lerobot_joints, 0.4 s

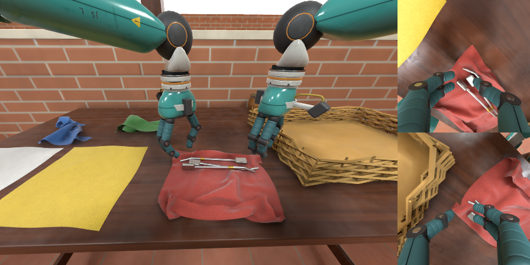R joints 83 53 -79 96 85 -78 -70, 477 -166 68, 1 0 -100, -65 76 -1, 34, tips 0 -26 146, 12 25 147, -12 25 147. L joints 89 35 -83 84 -93 77 18, 488 46 60, 0 -1 -100, 66 -75 1, 32, tips 0 25 145, 12 -24 146, -12 -24 146. Torso joints 479. Base. Head 0 29. Camera 199 0 260, 88 0 -48, 0 -100 0
{"right_j1.pos": 83.1, "right_j2.pos": 53.4, "right_j3.pos": -78.9, "right_j4.pos": 96.4, "right_j5.pos": 85.4, "right_j6.pos": -78.0, "right_j7.pos": -69.8, "right_grip.pos": 27, "right_thumb_x.pos": 0.0, "right_thumb_y.pos": -26.1, "right_thumb_z.pos": 145.7, "right_index_x.pos": 11.5, "right_index_y.pos": 25.0, "right_index_z.pos": 146.9, "right_middle_x.pos": -11.5, "right_middle_y.pos": 24.9, "right_middle_z.pos": 146.8, "left_j1.pos": 89.3, "left_j2.pos": 34.8, "left_j3.pos": -82.8, "left_j4.pos": 83.6, "left_j5.pos": -93.1, "left_j6.pos": 77.1, "left_j7.pos": 18.5, "left_grip.pos": 25, "left_thumb_x.pos": 0.0, "left_thumb_y.pos": 25.3, "left_thumb_z.pos": 145.5, "left_index_x.pos": 11.5, "left_index_y.pos": -24.1, "left_index_z.pos": 146.4, "left_middle_x.pos": -11.5, "left_middle_y.pos": -23.9, "left_middle_z.pos": 146.5, "t1.pos": 478.7, "forward.pos": 0.0, "left.pos": 0.0, "turn_left.pos": 0.0, "pan.pos": 0.0, "tilt.pos": 28.7}

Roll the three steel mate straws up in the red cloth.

{"right_j1.pos": 83.9, "right_j2.pos": 52.0, "right_j3.pos": -79.3, "right_j4.pos": 94.2, "right_j5.pos": 86.0, "right_j6.pos": -78.1, "right_j7.pos": -56.1, "right_grip.pos": 27, "right_thumb_x.pos": 0.0, "right_thumb_y.pos": -26.2, "right_thumb_z.pos": 145.7, "right_index_x.pos": 11.5, "right_index_y.pos": 25.2, "right_index_z.pos": 146.8, "right_middle_x.pos": -11.5, "right_middle_y.pos": 25.1, "right_middle_z.pos": 146.7, "left_j1.pos": 89.5, "left_j2.pos": 34.3, "left_j3.pos": -82.6, "left_j4.pos": 80.5, "left_j5.pos": -92.2, "left_j6.pos": 77.2, "left_j7.pos": 0.7, "left_grip.pos": 27, "left_thumb_x.pos": 0.0, "left_thumb_y.pos": 25.4, "left_thumb_z.pos": 145.5, "left_index_x.pos": 11.5, "left_index_y.pos": -24.2, "left_index_z.pos": 146.4, "left_middle_x.pos": -11.5, "left_middle_y.pos": -24.9, "left_middle_z.pos": 146.5, "t1.pos": 478.5, "forward.pos": 0.0, "left.pos": 0.0, "turn_left.pos": 0.0, "pan.pos": 0.1, "tilt.pos": 28.7}
